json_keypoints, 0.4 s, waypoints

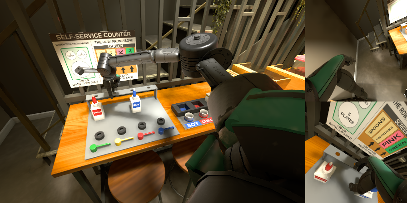R 628 -321 151, 0 -1 -100, 85 -53 1, 46, tips 15 16 124, 24 77 125, 6 77 125, -10 40 66, -22 39 60. L 326 375 537, 0 0 -100, -100 0 0, 96, tips 15 12 123, 21 -106 124, 4 -106 125, -13 -107 122, -28 -104 102. Base. Head -45 36. Camera 67 -62 525, 57 -57 -59, -71 -71 1
{"right": {"points": [627.5, -319.9, 271.1, 599.9, -303.5, 150.9, 655.5, -338.4, 151.3], "thumb": [14.9, 16.3, 124.5], "index": [24.1, 76.7, 125.2], "middle": [6.0, 77.2, 125.5], "ring": [-9.8, 40.1, 66.1], "little": [-21.7, 39.4, 59.7]}, "left": {"points": [325.9, 375.3, 656.8, 267.6, 375.5, 536.9, 383.6, 375.3, 536.7], "thumb": [15.0, 12.0, 123.1], "index": [21.1, -105.7, 124.2], "middle": [4.0, -106.2, 125.3], "ring": [-12.6, -106.9, 121.5], "little": [-28.2, -104.4, 102.2]}, "base": [0.0, 0.0, 0.000], "head": [-0.785, 0.627]}

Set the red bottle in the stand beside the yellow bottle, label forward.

{"right": {"points": [663.4, -239.3, 260.5, 636.2, -222.9, 140.2, 692.0, -257.9, 140.8], "thumb": [14.7, 16.6, 124.5], "index": [24.0, 76.8, 125.1], "middle": [5.9, 77.2, 125.5], "ring": [-9.8, 40.2, 66.0], "little": [-21.1, 39.3, 59.3]}, "left": {"points": [325.7, 375.2, 657.1, 267.5, 375.3, 537.2, 383.5, 375.1, 537.0]}, "base": [0.0, 0.1, 0.000]}
